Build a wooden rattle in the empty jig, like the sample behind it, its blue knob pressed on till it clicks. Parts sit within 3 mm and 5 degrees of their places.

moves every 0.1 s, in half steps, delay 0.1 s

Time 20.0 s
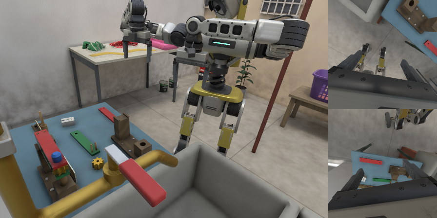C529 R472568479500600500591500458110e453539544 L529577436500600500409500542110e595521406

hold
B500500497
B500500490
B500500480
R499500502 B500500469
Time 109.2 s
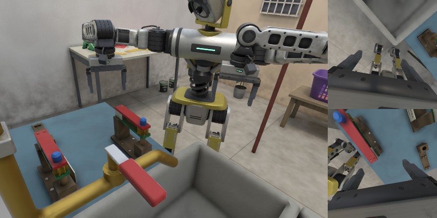C529 R451583424500600500408500460109e420543488 L561577401500600500403500526110e632525388

hold
hold
hold
hold
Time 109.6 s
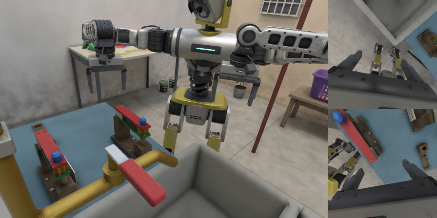C529 R451583424500600500408500460109e420543488 L561577401500600500403500526110e632525388

hold
hold
hold
hold
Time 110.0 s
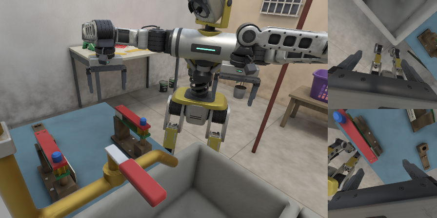C529 R451583424500600500408500460109e420543488 L561577401500600500403500526110e632525388

done
